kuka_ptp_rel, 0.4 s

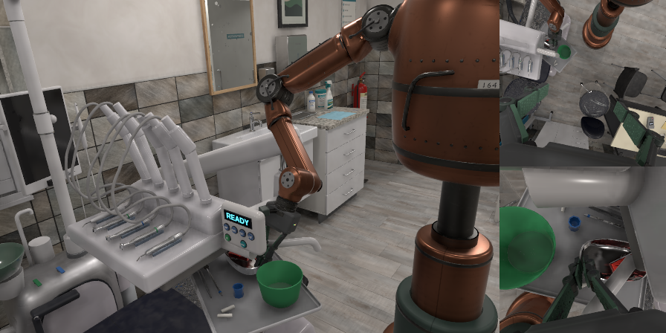R joints 22 62 -79 104 9 -57 -105, 437 -408 51, 38 -22 -90, 6 -96 27, 4. L joints 113 14 -54 54 98 -115 69, 580 -106 733, 0 0 -100, 0 100 0, 138. Torso joints 729. Camera 1113 189 676, -70 -64 -34, -66 75 -7

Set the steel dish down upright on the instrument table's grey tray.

R: PTP_REL {A1 -0.09, A2 -1.15, A3 0.44, A4 -4.49, A5 -0.07, A6 2.35, A7 0.70}
R: GRIP(0.0)
